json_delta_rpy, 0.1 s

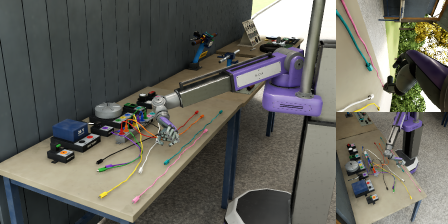R 531 604 83, 12 79 -61, -96 25 13, 11, tips 18 27 104, 17 69 105, 6 36 87, -8 31 78, -18 32 70. Base. Camera 108 1967 805, 27 -89 -37, -96 -29 1

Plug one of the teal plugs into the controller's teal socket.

{"arm": {"position": {"x": -2.0, "y": 1.4, "z": -4.0}, "rotation": {"roll": -0.1, "pitch": -0.9, "yaw": 0.6}}}
